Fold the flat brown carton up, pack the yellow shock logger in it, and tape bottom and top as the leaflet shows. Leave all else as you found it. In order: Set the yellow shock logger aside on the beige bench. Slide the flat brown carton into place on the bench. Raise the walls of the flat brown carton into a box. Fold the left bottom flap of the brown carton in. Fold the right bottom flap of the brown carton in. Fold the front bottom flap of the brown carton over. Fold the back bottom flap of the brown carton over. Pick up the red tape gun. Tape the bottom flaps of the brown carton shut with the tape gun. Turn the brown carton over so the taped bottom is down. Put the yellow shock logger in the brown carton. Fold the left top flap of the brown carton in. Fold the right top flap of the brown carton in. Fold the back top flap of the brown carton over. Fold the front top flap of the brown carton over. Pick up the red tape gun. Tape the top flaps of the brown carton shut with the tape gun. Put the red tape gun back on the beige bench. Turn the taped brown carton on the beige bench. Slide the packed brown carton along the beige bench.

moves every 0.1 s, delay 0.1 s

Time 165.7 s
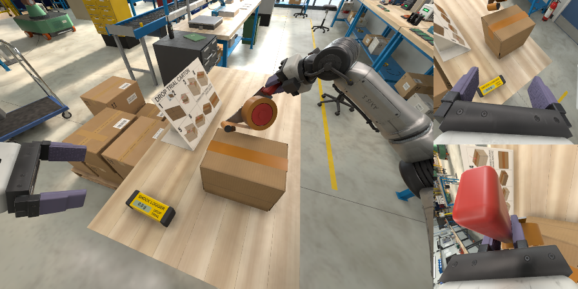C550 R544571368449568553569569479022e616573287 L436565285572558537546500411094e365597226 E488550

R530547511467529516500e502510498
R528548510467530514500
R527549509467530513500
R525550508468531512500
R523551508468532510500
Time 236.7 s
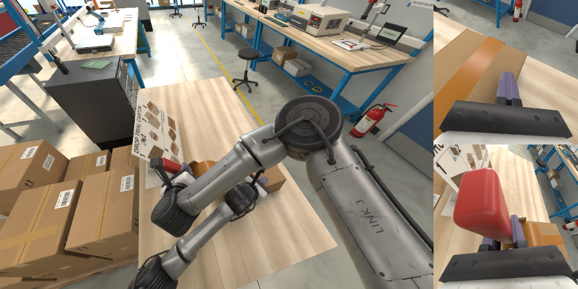C550 R470612317493543590579448531022e540552300 L546645322566546559564506423000e454645244 E488550

R518456507500500500500e528468497
R530454512500500502500e545466497
R541460517499499505500e561474497
R548468519498499508500e570484495 L499505500
R552476520497500510500e573493491 L499499500
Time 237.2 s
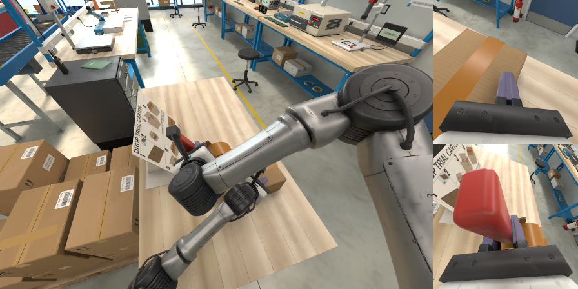C550 R485591323489544589582453533022e559539299 L546645322566546559564506423000e454645244 E488550

R554480521497500510500e575498486 L497491499499500501540
R555484522497500509500e574504482 L487481494499500500540
R556487523497500509500e571509477 L474476489499501500540
R555490523497500509500e567514473 L460475486498501500540
R556492522497501509500e563516469 L450473486498502500540
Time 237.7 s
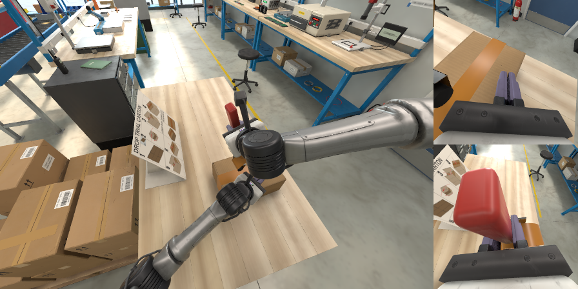C550 R514582334480546586589473536022e599539290 L538637319566548558563505423007e449645245 E488550

R557494522496501509500e558518466 L445472487498502499540
R557496523496500509500e550520465 L444472489498502499540
R557497523496500509500e544519464 L444474489498502500540
R557499523496501509500e537519466 L445475490498502500540
R556501523496501509500e530517469 L454480493498502500540
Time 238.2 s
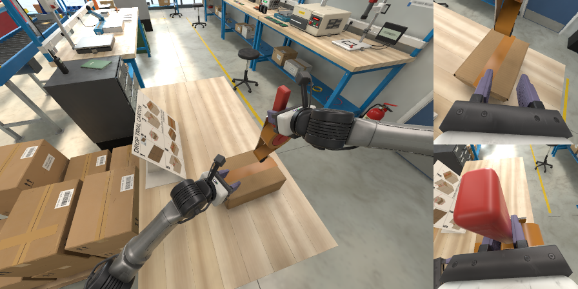C550 R546579347471549582593493537022e629549272 L508622312568549554561502421052e425643244 E488550

R555503522496501509500e524514472 L465485496498501500538
R547503518496500508500e517510478 L481492498
R535503513497500505500
R519502507
R506500503500501501500
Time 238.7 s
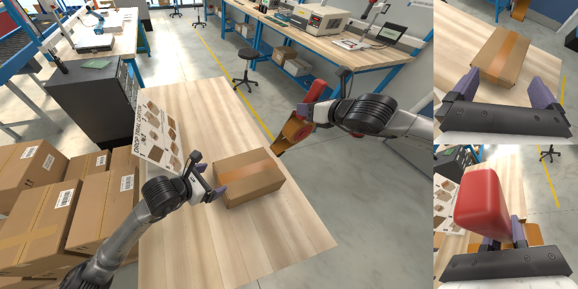C550 R570582356464550579593508536022e640556259 L496617310569550552560500420094e412639242 E488550

hold
R499499500500500500500
hold
hold
hold
Re501505500
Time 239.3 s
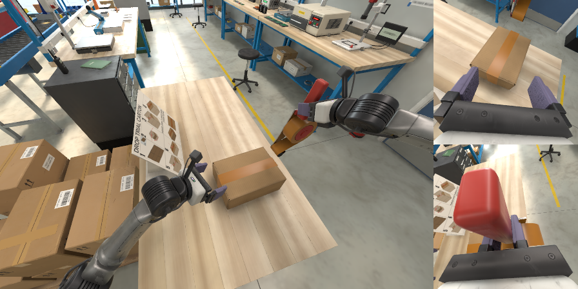C550 R570582356464550579593509536022e641557259 L496617310569550552560500420094e412639242 E488550

Re501511501
Re502516501
Re501514501
Re501514501
Re501515501
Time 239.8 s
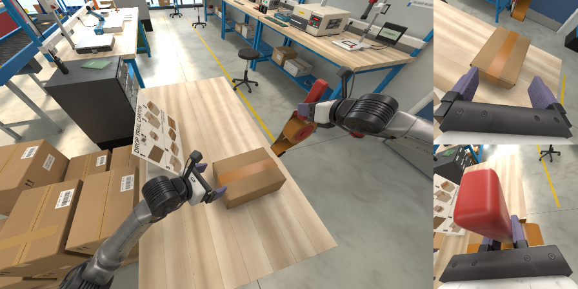C550 R570582356465550579593509536022e641562259 L496617310569550552560500420094e412639242 E488550

Re500513502
Re500513502
Re500512502
Re500511502
Re499513501 Le500502501
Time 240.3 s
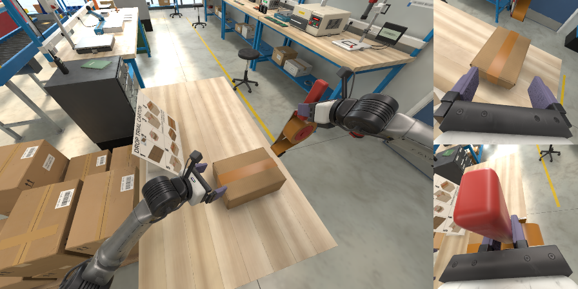C550 R570582356465550579593509536022e641570260 L496618310569550552560500420094e412639242 E488550

Re498514501
Re497514503
Re497514503
Re497515503
Re497516502
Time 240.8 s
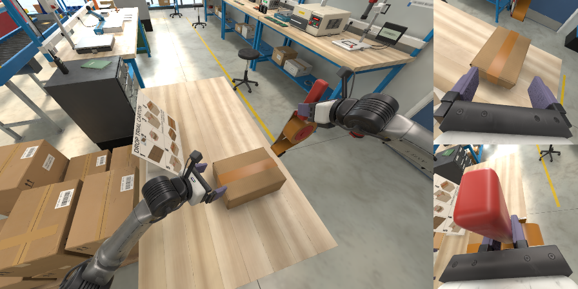C550 R570582356465550579593509536022e640577261 L496617310569551552560500420094e412639242 E488550

Re496519502
Re495519503
Re494519504
Re492521505
Re490524505
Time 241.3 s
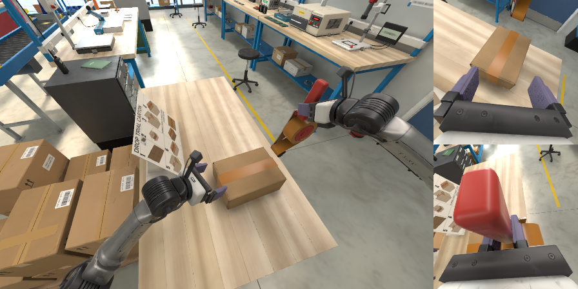C550 R570582356464550579593509536022e638587263 L496617310569551552560500420094e412639242 E488550

Re488526506
Re489522505
hold
hold
hold
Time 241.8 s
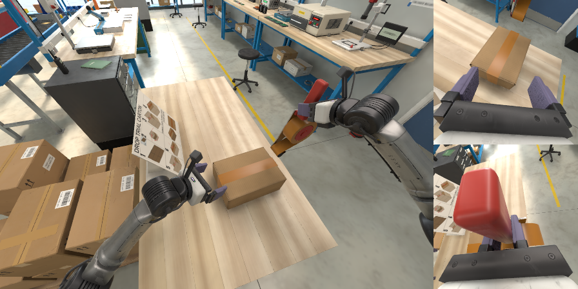C550 R570582356464550579593509536022e633598265 L496617310569550552560500420094e412639242 E488550

hold
hold
B500497504
B501488516
B502475533
